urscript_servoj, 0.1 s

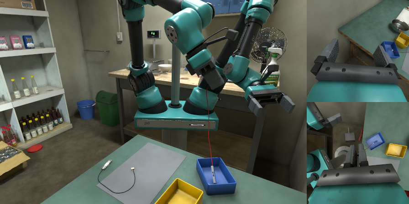R joints -38 28 100 11 37 132, 534 108 279, 13 56 -81, 97 -24 0, 9. L joints -4 14 147 21 -57 148, 491 311 180, 94 13 -31, 12 -99 -7, 94. Camera 1069 -25 416, -93 -10 -35, -10 99 -2
servoj([-0.6616, 0.4924, 1.7433, 0.1933, 0.6500, 2.3079]) # right
rq_move(230) # right
servoj([-0.0759, 0.2359, 2.5602, 0.3658, -0.9998, 2.5895]) # left
rq_move(0) # left

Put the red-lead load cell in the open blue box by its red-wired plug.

servoj([-0.6342, 0.5439, 1.6995, 0.2065, 0.6491, 2.2706]) # right
rq_move(255) # right
servoj([-0.0763, 0.2359, 2.5602, 0.3666, -1.0000, 2.5890]) # left
